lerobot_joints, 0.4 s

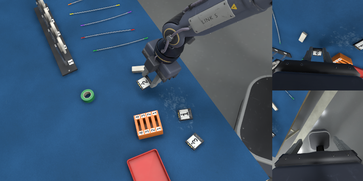R joints -29 34 10 81 -22 79 45, 445 6 223, 0 0 -100, 0 -100 0, 110. L joints -1 33 -14 100 -38 25 75, 548 329 55, 37 15 -92, -79 57 -23, 34. Torso joints 442. Camera 315 760 794, 29 -43 -85, -91 -39 -12
{"right_j1.pos": -28.9, "right_j2.pos": 34.2, "right_j3.pos": 10.3, "right_j4.pos": 81.1, "right_j5.pos": -21.9, "right_j6.pos": 78.8, "right_j7.pos": 44.9, "right_grip.pos": 100, "left_j1.pos": -0.6, "left_j2.pos": 32.6, "left_j3.pos": -14.3, "left_j4.pos": 100.4, "left_j5.pos": -38.5, "left_j6.pos": 24.6, "left_j7.pos": 75.2, "left_grip.pos": 31, "t1.pos": 442.2}

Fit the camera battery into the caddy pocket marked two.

{"right_j1.pos": -28.9, "right_j2.pos": 34.3, "right_j3.pos": 10.3, "right_j4.pos": 81.1, "right_j5.pos": -21.9, "right_j6.pos": 78.8, "right_j7.pos": 44.9, "right_grip.pos": 100, "left_j1.pos": 1.6, "left_j2.pos": 24.7, "left_j3.pos": -21.2, "left_j4.pos": 111.7, "left_j5.pos": -27.5, "left_j6.pos": 1.5, "left_j7.pos": 94.9, "left_grip.pos": 21, "t1.pos": 442.2}
